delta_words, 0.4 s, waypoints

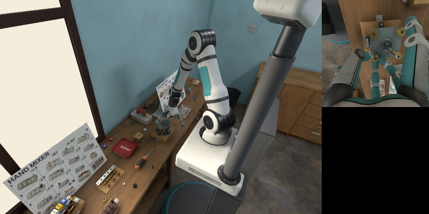R 71 837 934, -13 99 -5, -4 4 100, 11, tips 0 -13 146, 95 -31 142, 9 11 146, -8 11 146, -97 -31 141. Base. Camera 958, 1 60 80, 100 -2 0

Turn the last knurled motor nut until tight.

R right 2 near 1 cw 26 open 10t500533472i494502503m480476476r519473475l504501502 B500500500
